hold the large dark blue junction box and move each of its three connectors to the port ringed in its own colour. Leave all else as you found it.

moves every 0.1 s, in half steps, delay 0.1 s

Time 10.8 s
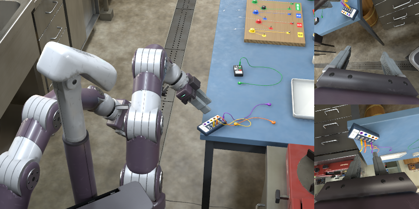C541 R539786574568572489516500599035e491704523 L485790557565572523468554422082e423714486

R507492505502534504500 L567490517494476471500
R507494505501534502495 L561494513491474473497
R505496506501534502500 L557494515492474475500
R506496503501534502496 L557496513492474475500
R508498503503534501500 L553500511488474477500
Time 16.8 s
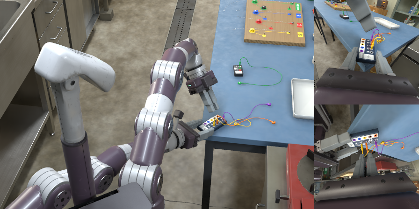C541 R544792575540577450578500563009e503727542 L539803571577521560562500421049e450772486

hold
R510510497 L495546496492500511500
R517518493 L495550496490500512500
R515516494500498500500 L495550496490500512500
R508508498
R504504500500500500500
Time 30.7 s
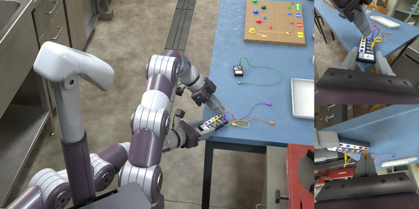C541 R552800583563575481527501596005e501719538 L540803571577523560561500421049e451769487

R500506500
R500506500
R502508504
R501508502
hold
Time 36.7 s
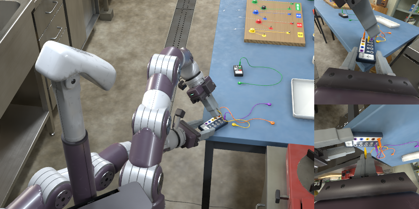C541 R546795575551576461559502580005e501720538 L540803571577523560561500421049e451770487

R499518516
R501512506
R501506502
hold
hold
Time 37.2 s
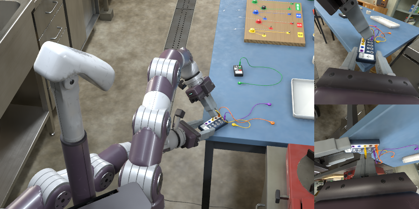C541 R546798577551576460561501579005e502724540 L540803571577523560561500421049e451769487

hold
hold
hold
hold
hold
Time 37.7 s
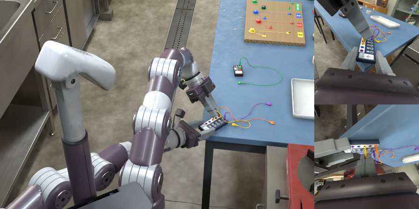C541 R546798576551576460561501579005e502724540 L540803571577523560561500421049e451770487

hold
R503502501
hold
hold
hold
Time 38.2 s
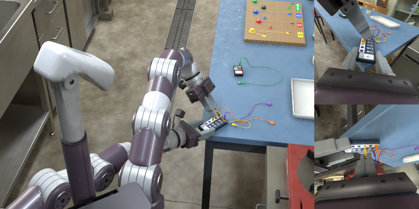C541 R546798577551576460561501579005e502724540 L540803571577523560561500421049e451769487

hold
R499504503
R502510504
R501510502
R500512500
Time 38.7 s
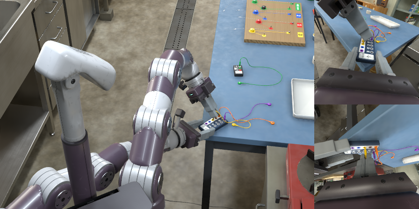C541 R546799577551576460561501579005e502724541 L540803571577523560561500421049e451770487

R501516502
R501516502
R503520501500500500500
R503522501
R503516501
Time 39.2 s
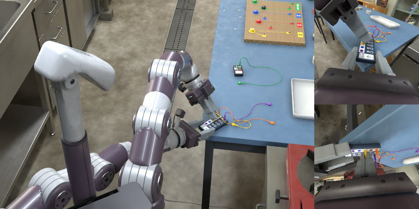C541 R546801577551576459561501579005e502726542 L540803571577523560561500421049e451770487

hold
hold
R503510501
R501506502501500502510
R501504502501500502505
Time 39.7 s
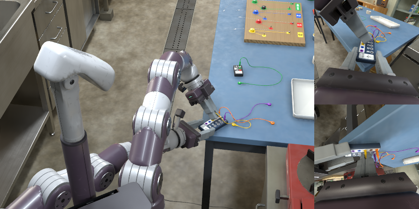C541 R546801577551576460561501579005e502726542 L540803571577523560561500421049e452770487

hold
R501500502500500500500
R501500502
R500490504
R495476507
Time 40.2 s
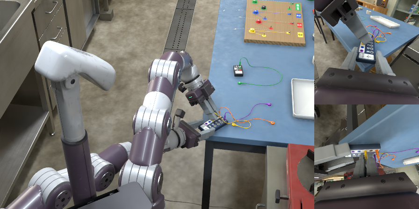C541 R546801577551576460561501579009e502726541 L540803571577523560561500421049e451770487

R489472510
R490470512
R504470512500492500500
R520476512500484500500
R529484508500482500500
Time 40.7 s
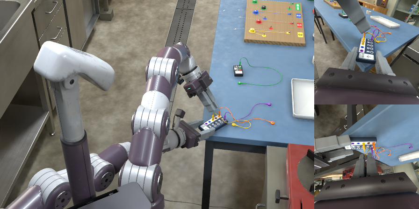C541 R545793580553576462557501582009e500723540 L540803571577523560561500421049e451770487

R529492503500484500500
R522504502498490501500
R512508501
R504504498
hold
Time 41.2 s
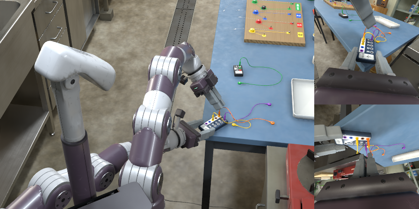C541 R550792580556576467549502587009e502721539 L540803571577523560561500421049e451770487

hold
hold
hold
hold
R510512497
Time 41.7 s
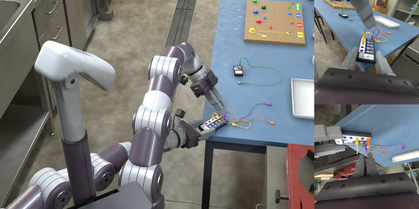C541 R550792580556576467549502587009e502721538 L540803571577523560561500421049e451770487

R516524492
R522532491
R521530489
R518524491
R515522494500500500500
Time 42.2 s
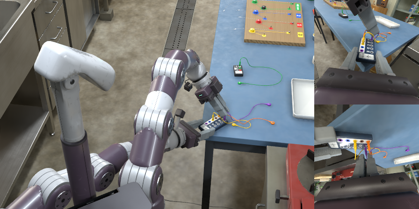C541 R555799577556576467549501587009e505723539 L540803571577523560561500421049e451770487

R511516494
R504508495
hold
hold
R501500502500500500491
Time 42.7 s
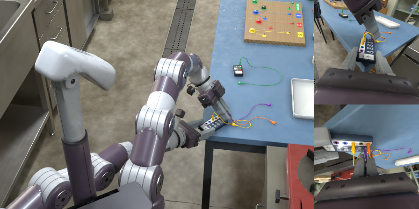C541 R557801576556576467549501587009e506723539 L540803571577523560561500421049e451770487

hold
hold
hold
hold
hold
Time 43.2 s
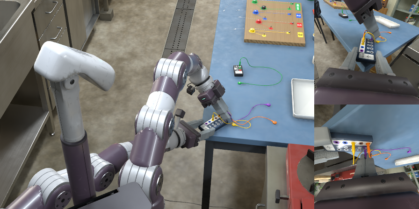C541 R557801576556576467549502587005e506723539 L540803571577523560561500421049e451770487

hold
R501494502
R501482502
R500472500
R500468500
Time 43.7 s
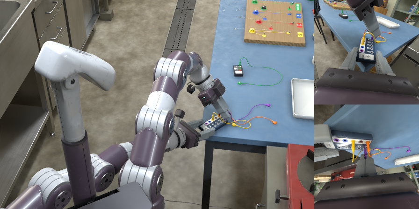C541 R557799576556576467549501587005e506723538 L540803571577523560561500421049e451770487

R497460499500504500500
R489450492500508500500
R462464475500516500500
R439492464498524501500
R435518480498524501500
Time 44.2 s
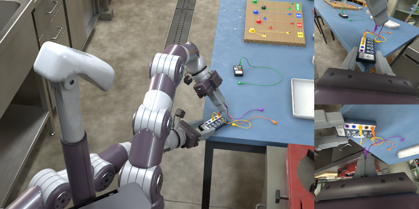C541 R551788572553577463557500582005e503716535 L540803571577523560561500421049e452770487

R445536499498518501500
R464544509498512501500
R482540509498506501500
R493526504
R499516503
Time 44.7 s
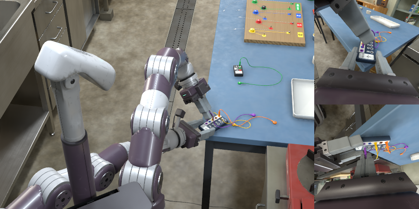C541 R540797572548576456566501575005e499720538 L540803571577523560561500421049e451770487

hold
hold
hold
hold
hold
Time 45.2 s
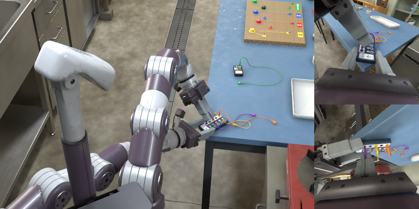C541 R540798572548576456566502575005e499721539 L540803571577523560561500421049e451770487

hold
hold
hold
hold
hold
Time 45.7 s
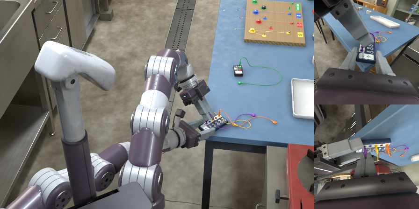C541 R540798572548576456566501575005e499721539 L540803571577523560561500421049e452770487

R501502502
hold
R498502501
R502506504
R501508502
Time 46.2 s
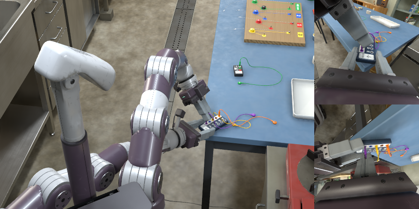C541 R540799572548576456566501575005e499721539 L540803571577523560561500421049e451770487

R500510500
R501514502
R503520501
R502524499
R502530499
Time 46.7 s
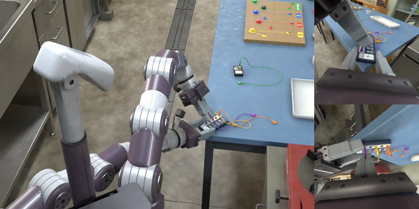C541 R540799572549576456566500575004e499722540 L540803571577523560561500421049e452770487

hold
hold
hold
hold
R502510499
R502512499
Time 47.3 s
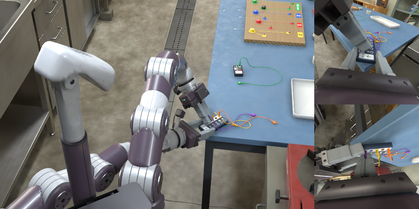C541 R540802572548576456566501575005e499723540 L540803571577523560561500421049e451770487

R502514499
R502516499
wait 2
R502510499
R502502499501502502510
R502502499501502502505
R502502499500500500500
hold
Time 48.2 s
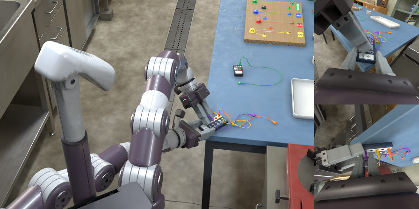C541 R540802571548576456567501574010e499722540 L540803571577523560561500421049e451770487

R501498502 L494546492
R497488504 L494530492494500505500
R494476505 L494514492497500504500
R490464507 L494502492498500501500
R486458507500500500503 L494494492500500500519
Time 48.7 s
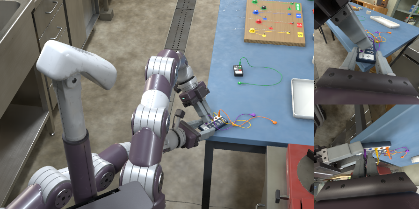C541 R540800573548576456567501575010e499721539 L540803571577523560561500421049e451770486

R489466506500496500500 L495492494
R496474500499492498505
R499478498499490498500
R499480498502490499504 L495496494500500500504
R498482496502490499500 L474496480498502501500
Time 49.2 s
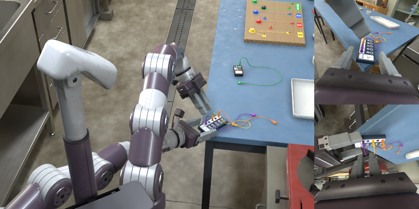C541 R538791574551576459562501579021e496716536 L539803570577523560561500421072e450768486

R497484495501488497503 L452494464497504504504
R497488495499486498500 L431492455494504510500
R498492496499484498504e497496495 L416492451488504515503e459396481
R500494496501482497500e493488486 L410494457484504522500
R500494496501478497506 L406494463482502525504
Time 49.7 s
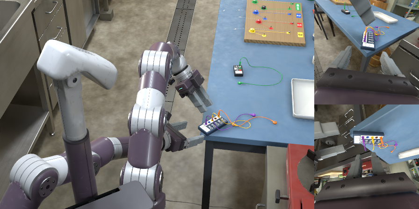C541 R538788574557575466551500586028e494711532 L522801561576533556559500419079e439745480

R498494492499474498500 L403490469480498526500
R496496493498470496507 L402490476478496527503
R496496493500468496500 L401488484480494526500
R497496490498466496506 L400488489480492526503
R497496490498466496500 L402486494480492526500
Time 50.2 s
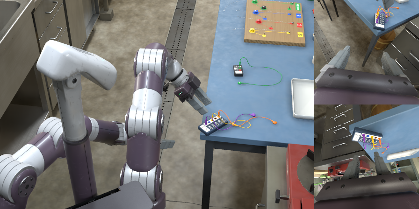C541 R537787573566573481528499596041e491706527 L499799555565556550561500421086e431725478

R498498492500466496505 L408486501480492526500
R500500491501466497500 L411488503481492524500
R499502489500466496505 L417488505482490521504
R499502489502466495500 L426490505483490520500
R497502490502466495504e501480477 L437492504486490516500e491494505
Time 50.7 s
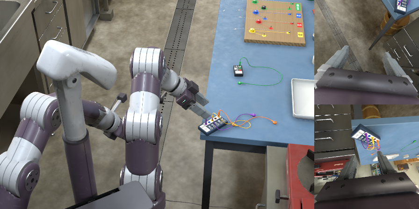C541 R537787571571570504495500600057e490699518 L474795555547578542567499426093e424707481

R499504489502468495500 L454494502490492512500
R500506491502468495503 L469494500495494507500
R500506491502468495500 L484496499
R500506491502468495500
R500508491502468495500
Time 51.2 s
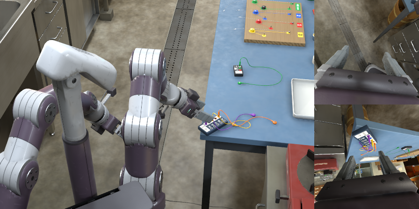C541 R537789569569566530460499592064e491695509 L463794556537585538572500431093e420705481

R501512493502468495500
R499512494503472496500
R497508495501478497503
R498502496501488497500
R499498498502496499500
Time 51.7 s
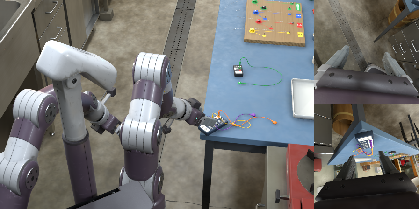C541 R537792568561563548439500579067e493696506 L463794556536585538572500431093e420705481

hold
hold
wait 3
R498498496
R497496495
R496494493
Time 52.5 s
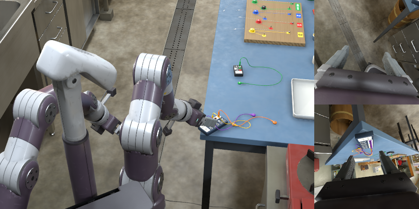C541 R537792568561563549438500578067e493696505 L463794556536585538572500431093e420705481

R497494495
hold
hold
R502524504
R507546510500500500496
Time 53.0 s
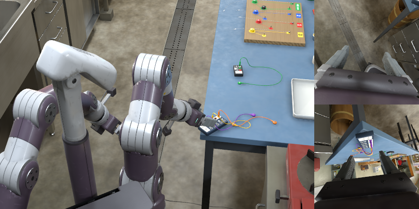C541 R537792567561563549438500578067e492695505 L463794556536585538572500431093e420705481

R509548509
R507542505500500500497
R504532503 L498498496
R502524499
R501512497
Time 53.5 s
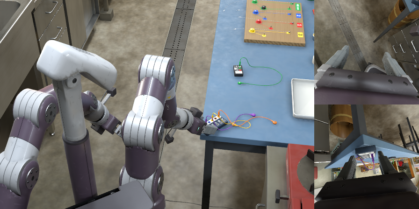C541 R539804570561563548438500579060e496705515 L463794556536585538572500431093e420705481

hold
hold
R499496498500500500496
hold
R499498498
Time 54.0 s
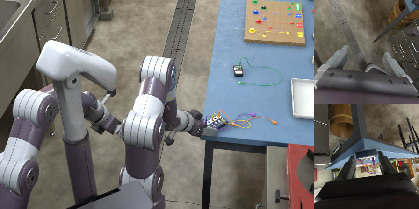C541 R539806569561563548438500579056e496705516 L463794556536585538572500431093e420705481

R499498498500500500460
R499498498500500500460
R499498498500500500490
R499498498501500502490
R499498498501500502490
hold
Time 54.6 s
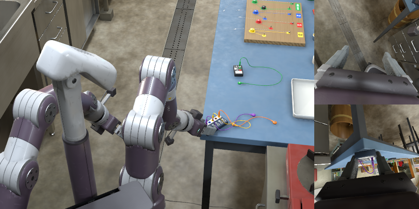C541 R539806570561563548438500579050e496705516 L463794556536585538572500431093e420705481

R499498498500500500500
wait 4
R511498512500488500500
R523498526500476500500
R531498534502472499500
R534498539502468499500
